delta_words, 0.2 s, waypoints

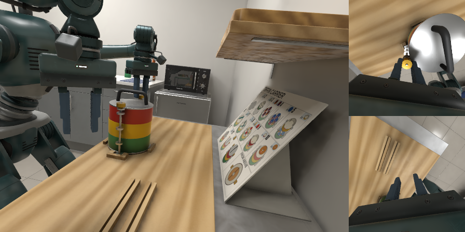R -158 126 335, 0 100 0, -87 0 -50, 34. L -114 122 719, 0 100 0, -73 0 -69, 24. Base. Camera 1127, 3 26 97, 99 -11 0

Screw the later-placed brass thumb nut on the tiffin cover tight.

R right 0 L down 1 away 1 cw 12 close 10 B500500500
